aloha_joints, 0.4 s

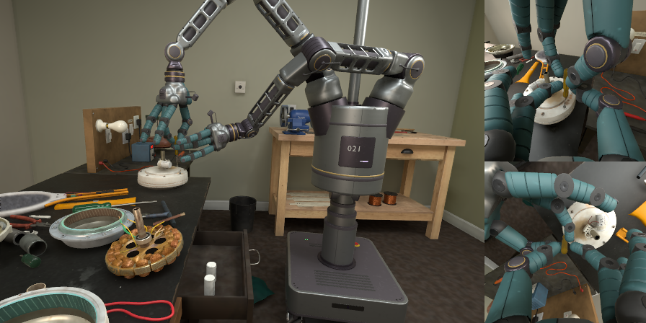R joints 46 25 -23 99 2 39 -45, 308 -804 331, -1 0 -100, 93 -38 -1, 22, tips 0 -26 231, 37 145 221, 0 24 234, -37 145 221. L joints -57 101 28 79 11 -64 47, 303 -794 292, 50 -83 -22, -86 -51 -1, 12, tips 0 24 233, 37 -123 233, 0 -16 234, -37 -123 233. Torso joints 155. Camera 1490 -344 496, -97 -13 -21, -14 99 4
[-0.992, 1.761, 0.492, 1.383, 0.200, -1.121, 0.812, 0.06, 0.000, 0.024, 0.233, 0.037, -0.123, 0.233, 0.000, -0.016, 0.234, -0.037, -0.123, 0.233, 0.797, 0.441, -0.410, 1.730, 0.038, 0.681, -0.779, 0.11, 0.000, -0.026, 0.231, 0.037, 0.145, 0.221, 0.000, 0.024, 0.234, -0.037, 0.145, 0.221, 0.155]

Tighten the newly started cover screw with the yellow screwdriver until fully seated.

[-0.989, 1.760, 0.491, 1.387, 0.198, -1.122, 0.815, 0.00, 0.000, 0.011, 0.228, 0.037, -0.124, 0.232, 0.000, -0.003, 0.229, -0.037, -0.124, 0.232, 0.865, 0.436, -0.325, 1.722, -0.027, 0.685, -1.077, 0.11, 0.000, -0.027, 0.232, 0.037, 0.158, 0.212, 0.000, 0.024, 0.234, -0.037, 0.158, 0.211, 0.155]
